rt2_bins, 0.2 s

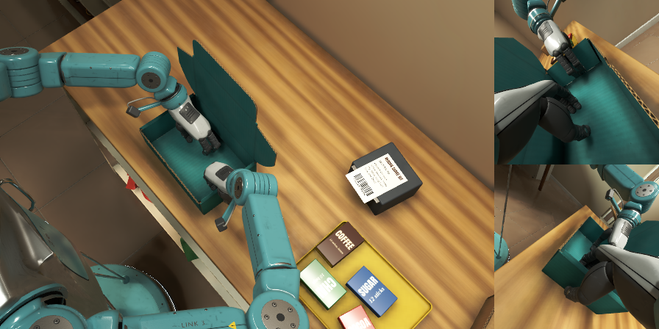R 464 -109 810, -1 0 -100, 13 99 0, 28, tips 16 28 123, 21 70 125, 4 72 125. L 514 28 800, 0 0 -100, -17 99 0, 37, tips 15 -22 124, 21 -73 125, 4 -75 125. Base. Camera 217 -461 1858, 29 31 -90, 71 -71 -2

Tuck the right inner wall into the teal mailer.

0 128 127 127 127 127 128 230 128 131 127 128 125 127 128 125 128 128 120 150 126 128 120 149 128 128 128 128 127 128 128 128 128 128 128 128
